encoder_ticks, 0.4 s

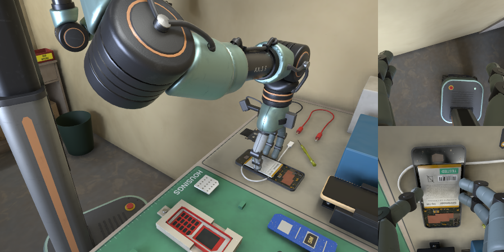R joints -18 47 105 44 -82 -5, 339 -431 27, 0 0 -100, 96 28 0, 50, tips 0 -34 146, 12 33 146, -12 33 146. L joints -4 2 129 1 -103 91, 440 242 161, 37 0 -93, 0 -100 0, 126, tips 0 75 145, 12 -74 147, -12 -74 147. Torso joints 794. Base. Camera -73 -733 398, 47 72 -51, 84 -54 0
1839,2578,3247,2551,1112,1990,50,0,-34,146,12,33,146,-12,33,146,2000,2066,3520,2063,873,3083,126,0,75,145,12,-74,147,-12,-74,147,794,0,0,2048

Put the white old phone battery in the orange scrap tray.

1840,2572,3241,2546,1114,1984,51,0,-34,146,12,34,146,-12,33,146,2000,2066,3520,2063,873,3083,126,0,75,145,12,-74,147,-12,-74,147,794,0,0,2048
